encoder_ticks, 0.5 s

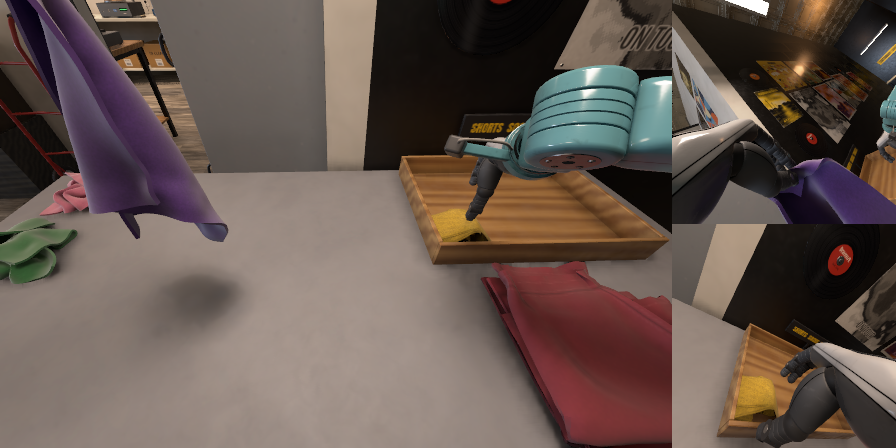R joints 129 51 -108 122 61 -85 100, 547 -236 1011, 17 2 -99, 89 -43 14, 70, tips 15 4 124, 21 89 125, 4 89 125. L joints 115 80 -54 114 121 -45 -2, 451 235 1300, 50 -57 -65, -43 48 -76, 2, tips 15 -37 124, 21 -54 127, 4 -54 126. Torso joints 220. Base. Head 0 43. Camera 189 0 1278, 73 0 -68, 0 -100 0
3518,2624,822,3441,2739,1084,3184,70,15,4,124,21,89,125,4,89,125,3360,2954,1429,3349,3427,1533,2023,2,15,-37,124,21,-54,127,4,-54,126,220,0,0,2048,2048,2536

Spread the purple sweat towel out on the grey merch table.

3516,2702,811,3573,2593,1198,3154,70,15,4,124,21,89,125,4,90,125,3364,2913,1413,3350,3369,1552,2069,0,19,-71,108,19,-29,114,5,-43,120,221,0,0,2048,2048,2536
